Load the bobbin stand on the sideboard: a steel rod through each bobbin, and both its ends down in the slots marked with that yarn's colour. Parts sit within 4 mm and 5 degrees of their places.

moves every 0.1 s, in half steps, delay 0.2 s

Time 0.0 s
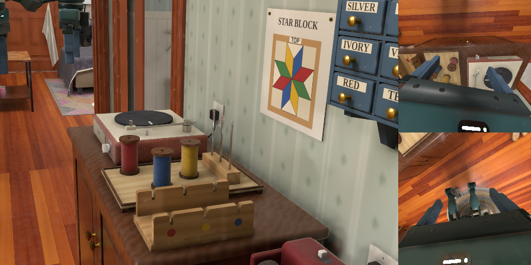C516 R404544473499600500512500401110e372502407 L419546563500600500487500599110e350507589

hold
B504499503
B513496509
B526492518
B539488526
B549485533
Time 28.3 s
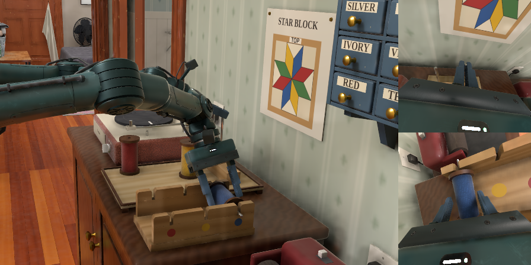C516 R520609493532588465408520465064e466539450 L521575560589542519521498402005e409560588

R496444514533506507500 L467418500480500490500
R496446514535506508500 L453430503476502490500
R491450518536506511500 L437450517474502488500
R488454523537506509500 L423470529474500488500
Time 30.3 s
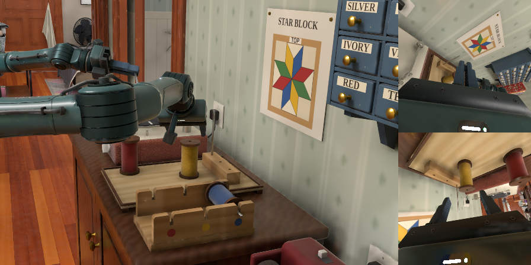C516 R496587536512563577401506511068e468547423 L459557586599516496509430429005e337560618

R502536515520502506500
R503530511512502503500
R499516506
R499506502
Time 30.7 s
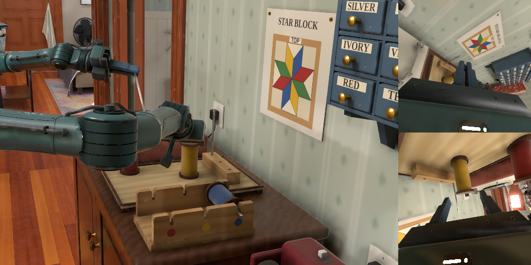C516 R496595540512550586401500514068e468556422 L459557586599517496509430429005e337560618

hold
hold
R500508507
R502518515
R505532529
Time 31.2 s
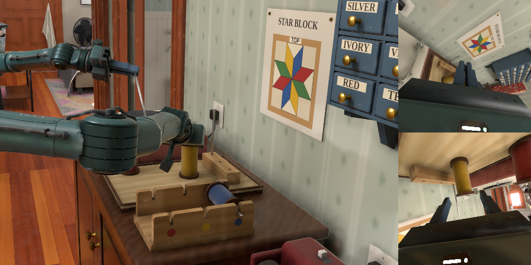C516 R496595540512550586401500514068e468557423 L459557586599517496509430429005e337560618

R508542540
R507546549
R508542548500500500500
R507532542
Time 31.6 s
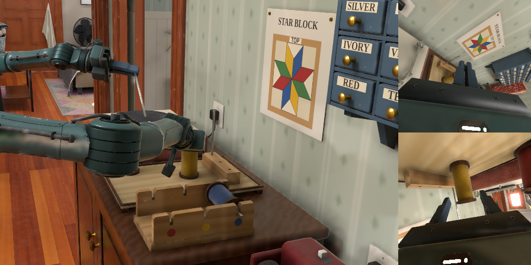C516 R497603547512550586401500514068e469563432 L459557586599517496509430429005e337560618

R504522531500500500460
R502510520500500500460
R503504511500500500460
R502502504500500500460
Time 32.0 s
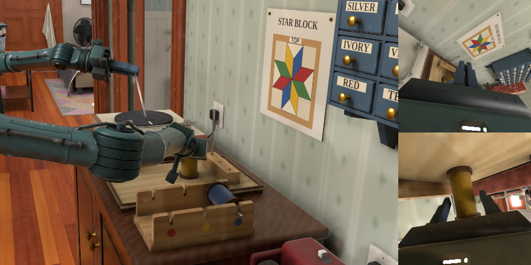C516 R498609556512550586401500513058e468567439 L459557586599517496509430429005e337560618

R500502500500500500460
R501502498500500500490
R501502498500500500490
R501502498498502499490
